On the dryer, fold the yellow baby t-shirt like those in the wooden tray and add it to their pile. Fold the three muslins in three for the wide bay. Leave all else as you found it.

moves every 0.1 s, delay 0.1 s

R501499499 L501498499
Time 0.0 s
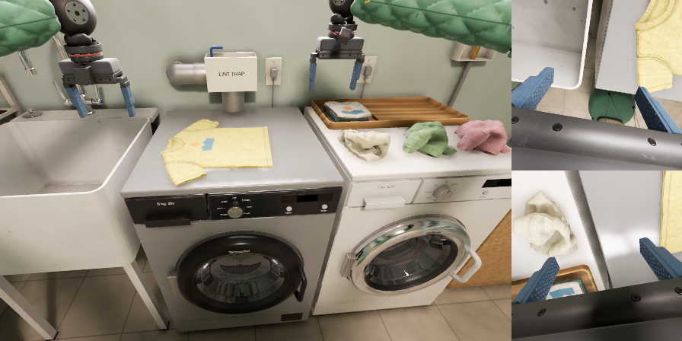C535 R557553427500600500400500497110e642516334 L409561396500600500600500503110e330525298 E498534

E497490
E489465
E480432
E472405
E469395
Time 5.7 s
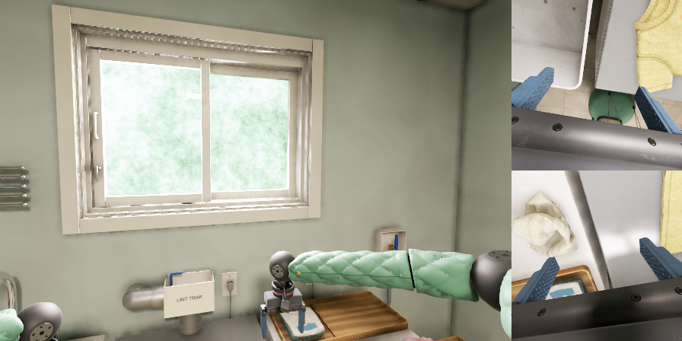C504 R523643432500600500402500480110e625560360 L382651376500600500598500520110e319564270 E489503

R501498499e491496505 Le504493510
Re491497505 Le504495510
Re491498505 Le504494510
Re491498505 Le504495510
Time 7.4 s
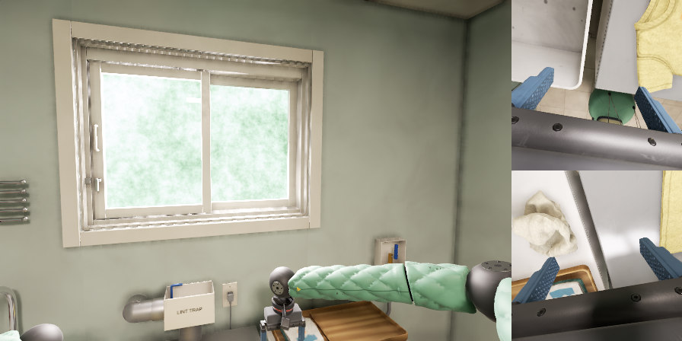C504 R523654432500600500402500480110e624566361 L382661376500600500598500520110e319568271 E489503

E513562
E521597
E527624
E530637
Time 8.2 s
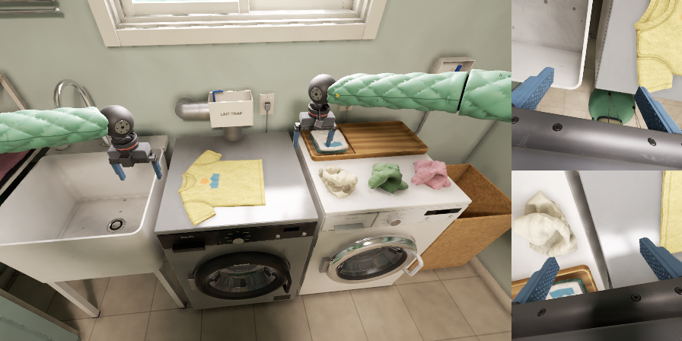C550 R559636428500600500400500498110e646548339 L411643398500600500600500502110e330550307 E498549

hold
hold
hold
hold
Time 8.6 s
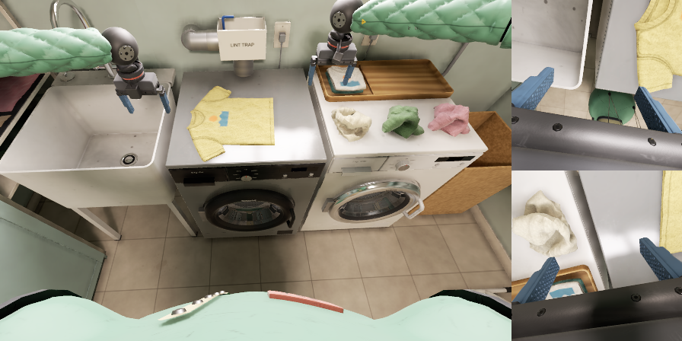C557 R565633428500600500400500501110e649546337 L416641402500600500600500499110e332548313 E500556

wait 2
L501498498
R501499497 B501500500
R501498496 L501498496 B502500500
R501499495 L501498495 B504500500
R501499495 L501498494 B505500500
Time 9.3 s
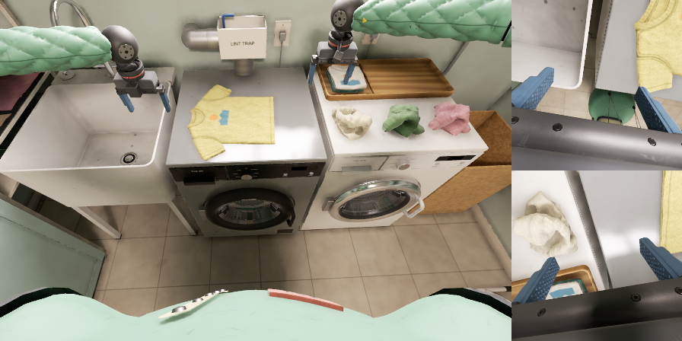C557 R565633427500600500400500501110e649546337 L416641402500600500600500499110e332548313 E500556

R501499493 L501498493 B506500500
R501499492 L501499492 B507500500
R501498490 L500498490 B509500500
R501498489 L500498489 B510500500
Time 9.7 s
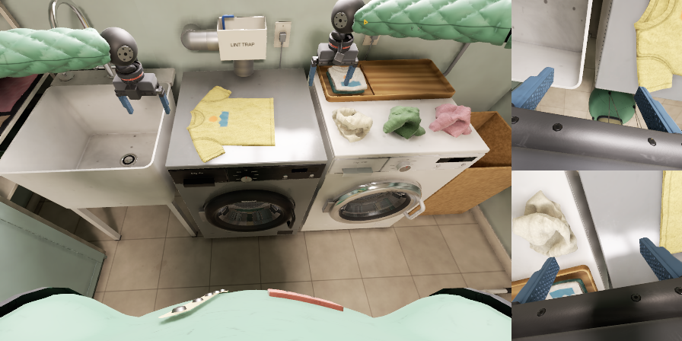C557 R565633425500600500400500501110e651546336 L416641399500600500600500499110e331548312 E500556

R501498488 L501498488 B511500500
R501499488 L501499488 B511500500
R501499486 L501498486 B513500500
R501499485 L501498485 B514500500
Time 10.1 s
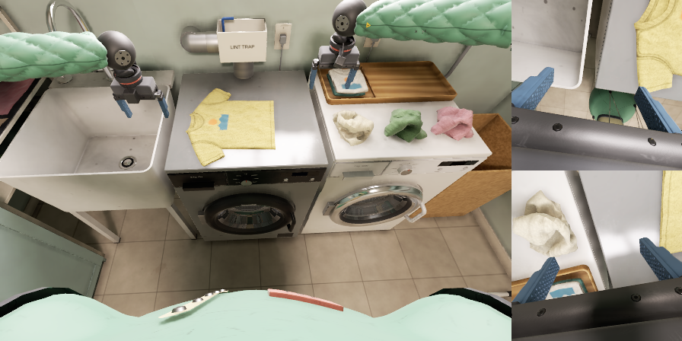C557 R565633420500600500400500501110e654545334 L416641395500600500600500499110e329549309 E500556

R501499484 L501498485 B515500500
R501499485 L501499485 B515500500
R501498483 L501498483e500500499 B516500500
R500498483 L500498482e499500498 B517500500
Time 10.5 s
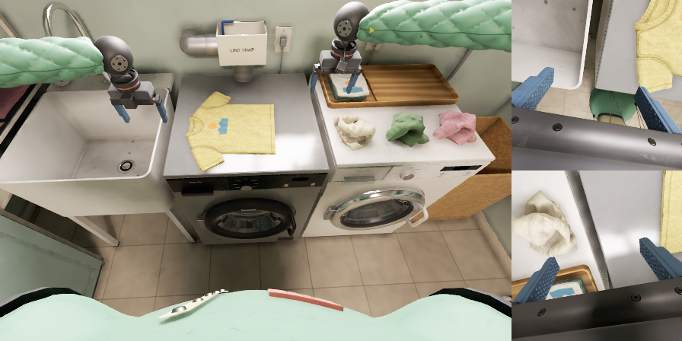C557 R565633414500600500400500501110e657545331 L416641388500600500600500499110e326549306 E500556

R500499482 L500498482e499501498 B517500500
R501499482 L501499481e499502497 B517500500
R501499482e502501498 L501499482e499500498 B517500500
R501499481e502499498 L501499482e498503496 B518500500
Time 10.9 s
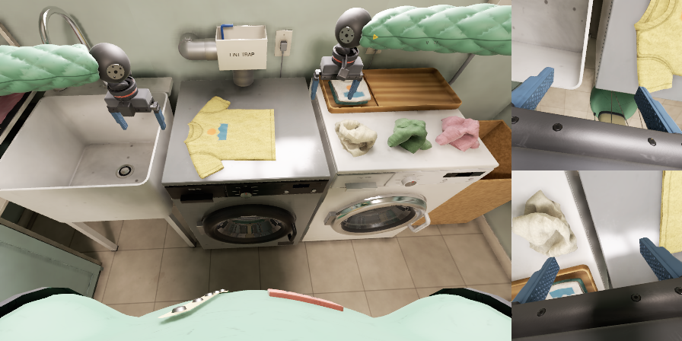C557 R565634408500600500400500501110e659545328 L416641382500600500600500499110e325549302 E500556

R501497482 L501498482e498503497 B518500500
R501499482 L501499482e498503496 B518500500
R501499482 L501498482e498501497 B517500500
R501500481 L500499482e498502496 B517500500
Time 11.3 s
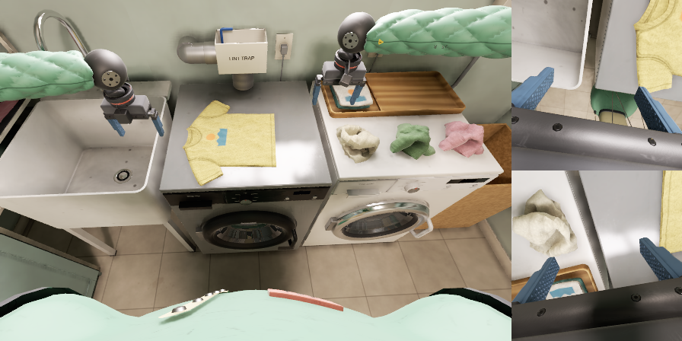C557 R565633400500600500400500501110e662544325 L416640375500600500600500499110e322549297 E500556

R501498483 L501498482e498501497 B517500500
R500500483 L501499483e500501498 B516500500
R501499484 L501498484 B516500500
R501499484 L500499485 B515500500
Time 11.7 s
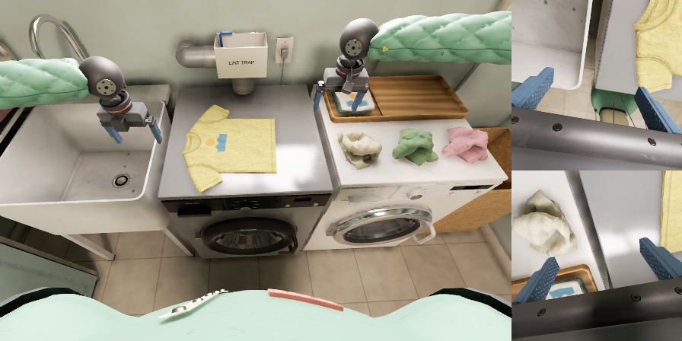C557 R565633393500600500400500501110e665544322 L416641368500600500600500499110e320549293 E500556

R501498485 L501498485 B515500500
R500499486 L501498486 B513500500
R501499487 L501498486 B513500499
R501499487 L501499487 B512500499
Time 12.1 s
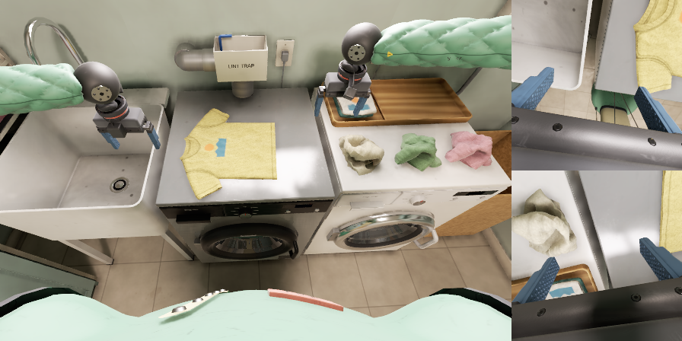C557 R565633388500600500400500501110e667544320 L416640362500600500600500499110e318549290 E500556

R501498488 L501499488 B511500500
R501499490 L500499490 B509500501
R500499491 L500498491 B508500500
R500499491 L501498492 B507500500
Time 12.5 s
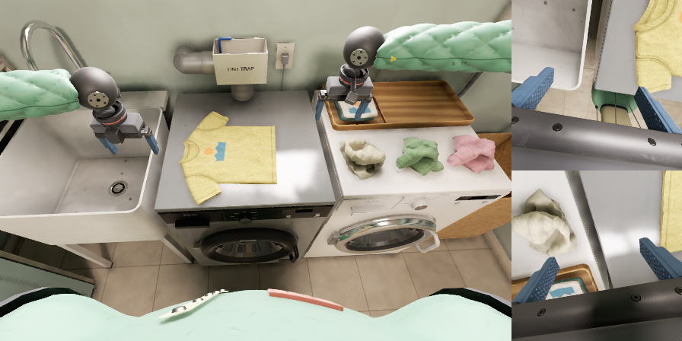C557 R565633383500600500400500501110e668544318 L415641358500600500600500499110e317550287 E500556

R501498493 L501498493 B506500500
R502499495 L500499494 B505500500
R501499496 L500499496 B504500500
L501499497
